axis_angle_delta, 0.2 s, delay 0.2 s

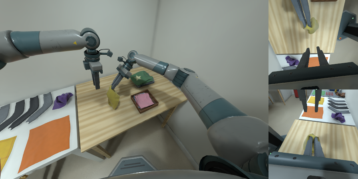R 613 97 192, -36 65 -67, 91 40 -10, 8. L 557 178 273, -8 18 -98, -89 -46 -1, 30. Base. Camera 137 -8 658, 68 -8 -73, -11 -99 0

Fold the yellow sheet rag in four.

right position: 1.2 0.6 3.6; rotation: -0.78 -0.01 -0.63 17.9; gripper: 0.6
left position: -1.9 3.9 0.9; rotation: -0.68 -0.20 -0.70 9.7
base: 0.0 0.0 0.0
